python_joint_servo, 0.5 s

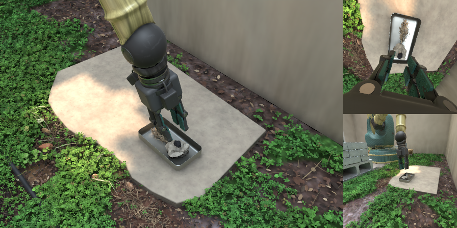R joints 117 19 -28 96 -114 16 6, 672 -656 127, 19 -14 -97, 97 -12 20, 34. Torso joints 33. Camera 278 -1078 721, 49 53 -69, 74 -67 1
arm.servo_j([2.038, 0.339, -0.497, 1.673, -1.982, 0.282, 0.107])
arm.gripper.move(0.034)
torso.move(0.033)

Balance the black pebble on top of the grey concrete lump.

arm.servo_j([2.118, 0.288, -0.554, 1.740, -2.017, 0.324, 0.143])
